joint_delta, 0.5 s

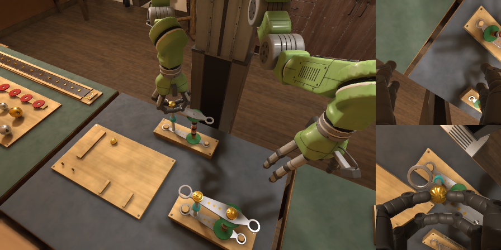R joints -36 -37 77 74 118 150 22, 349 -4 1028, 0 0 -100, -66 75 0, 19, tips 18 -17 130, 18 18 131, -18 5 129, -18 -5 129. L joints 30 -20 81 57 105 164 -159, 421 395 1081, 0 0 -100, 59 -81 0, 126, tips 18 74 147, 18 -74 147, -18 -74 147, -18 74 147. Torso joints 843. Base. Camera 768 258 1540, -57 -28 -77, -45 89 1

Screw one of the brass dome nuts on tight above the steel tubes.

R512498499499502496699485t500522486i500468476m500474477r500526477 L500501494505496504496500 T501 B500500500
